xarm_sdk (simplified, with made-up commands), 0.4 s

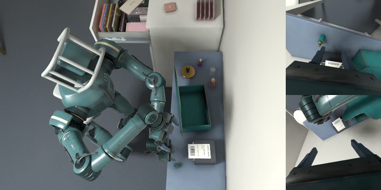R 523 -91 386, 44 0 -90, 0 100 0, 110. L 525 -102 88, 37 15 -92, -34 94 1, 54. Base. Camera 653 -362 1456, -27 34 -90, 91 40 -13
right.set_servo_cartesian([522.8, -91.0, 386.2, -180.0, 26.0, -179.9])
right.set_gripper_position(850)
left.set_servo_cartesian([524.8, -101.8, 87.9, 179.3, 23.6, -160.3])
left.set_gripper_position(415)
base.move(0.0, 0.0, 0.0)

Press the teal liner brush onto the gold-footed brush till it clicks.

right.set_servo_cartesian([522.8, -90.9, 385.8, -180.0, 25.9, -179.9])
left.set_servo_cartesian([541.8, -117.3, 54.4, 179.2, 17.0, -169.2])
base.move(-0.1, 0.1, 0.0)
